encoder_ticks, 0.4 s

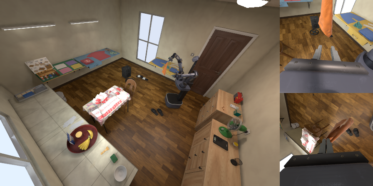R joints -15 26 33 44 -44 94 -65, 542 -123 551, 53 9 -84, -85 1 -53, 2. L joints -38 -4 -39 112 -138 -53 -90, 423 129 368, 39 -77 -50, -89 -45 0, 30. Torso joints 515. Base. Camera 1231 1983 1563, -4 -70 -71, -99 -3 10
1881,2340,2424,2546,1544,3117,1311,2,1620,1999,1603,3321,473,1444,1022,30,515,0,0,2048

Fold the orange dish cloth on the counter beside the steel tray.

1882,2342,2424,2544,1544,3117,1310,0,1620,2001,1603,3320,475,1443,1021,30,515,35,-13,2045
